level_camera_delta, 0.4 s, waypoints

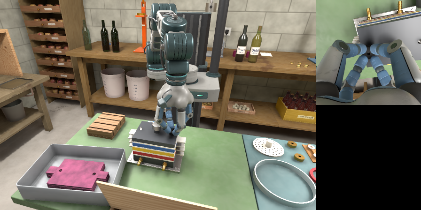R 54 368 524, 0 100 -1, -34 1 94, 18, tips 0 -18 158, 18 0 158, 0 19 158, -15 0 156. Base. Camera 510, 0 48 88, 100 -1 0

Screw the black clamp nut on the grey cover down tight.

R500500500500502500511t500492499i510500500m500507499r485500503 B500500500
